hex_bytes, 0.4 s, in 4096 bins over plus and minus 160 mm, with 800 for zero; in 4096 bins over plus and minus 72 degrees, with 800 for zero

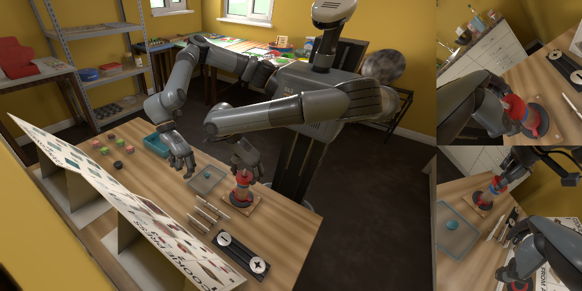R -120 511 517, -14 98 -16, 78 1 -63, 60, tips 17 9 124, 27 85 125, 6 85 124, -13 40 67. L 101 518 493, 0 100 1, -87 0 49, 50, tips 17 -13 124, 26 -79 125, 6 -79 125, -13 -41 58. Base. Camera 647, 1 62 79, 100 -2 0

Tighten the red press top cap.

80080080080080080060180080080080080080080080080080080080080780D808803808CA9A24800800800800800800800800800800800800800800800
